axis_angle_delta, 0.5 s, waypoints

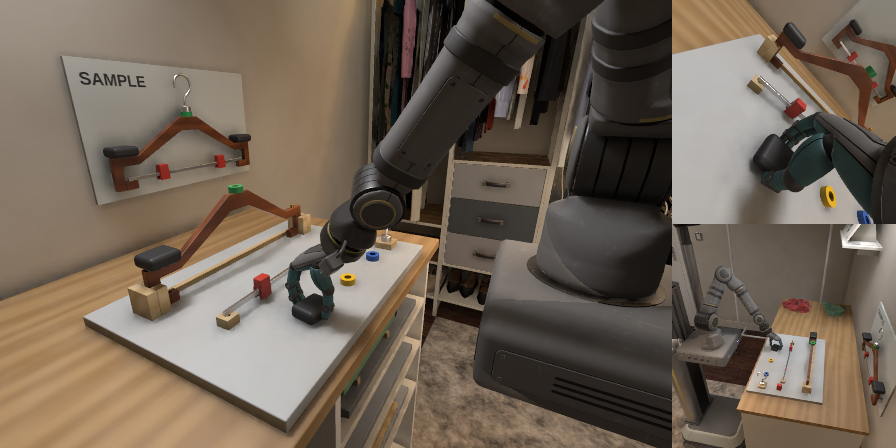R 413 142 875, -1 0 -100, 98 -19 0, 42, tips 12 12 104, 18 65 105, 4 66 105. Base. Camera 163 520 1166, 45 -83 -33, -88 -48 0

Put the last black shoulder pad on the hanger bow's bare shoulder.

position: 1.9 -2.2 5.3; rotation: -0.05 -0.07 1.00 2.0; gripper: 2.7; thumb: 0.0 1.1 -0.2; index: 0.0 -0.8 -0.1; middle: 0.0 -0.3 -0.1
base: 0.0 0.0 0.0
